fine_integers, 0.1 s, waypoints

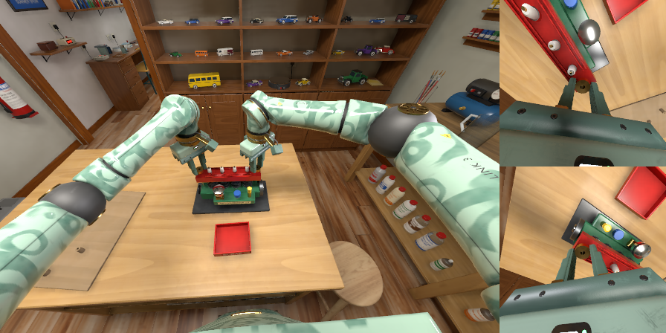R 530 -56 175, 0 0 -100, -69 73 0, 27. L 534 143 174, 0 0 -100, -69 72 0, 27. Base. Camera 129 -5 591, 69 -5 -72, -7 -100 0
53001,-5628,17501,11635,-29152,-25,2681,53351,14289,17406,11733,-29117,-20,2674,0,0,0

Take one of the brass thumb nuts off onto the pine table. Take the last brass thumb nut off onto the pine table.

52988,-5638,17494,19261,-24779,-23,18,53367,14292,17443,19358,-24784,42,38,10,5,-1
